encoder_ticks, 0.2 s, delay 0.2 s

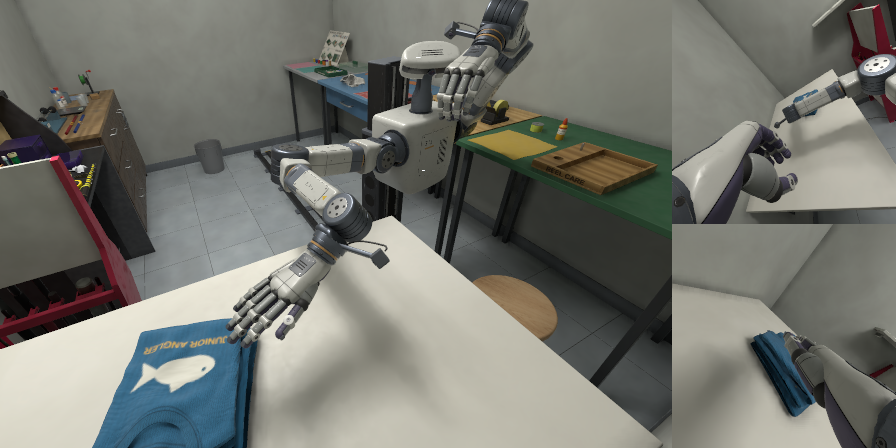R joints 1 103 0 82 47 -81 80, 432 -781 883, 3 -34 -94, 8 -94 34, 29, tips 55 104 74, 27 143 97, 4 153 102, -18 145 97, -40 123 85. L joints 148 -14 -100 52 -19 55 165, 370 -306 1143, 5 -25 -97, -13 96 -25, 22, tips 15 -28 124, 21 -66 125, 4 -65 125, -13 -67 121, -28 -68 109. Torso joints 429. Base. Camera 777 -917 1362, -66 48 -58, 61 79 -5
2063,3223,2051,2980,2587,1126,2958,29,55,104,74,27,143,97,4,153,102,-18,145,97,-40,123,85,3731,1891,905,2644,1835,2676,3922,22,15,-28,124,21,-66,125,4,-65,125,-13,-67,121,-28,-68,109,429,0,0,2048

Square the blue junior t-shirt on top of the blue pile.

2041,3205,2058,3030,2564,1126,3012,29,55,104,74,27,144,97,5,153,102,-17,145,97,-40,122,86,3731,1891,905,2644,1835,2676,3922,23,15,-27,124,21,-66,126,4,-66,125,-13,-67,121,-28,-67,109,428,0,0,2048
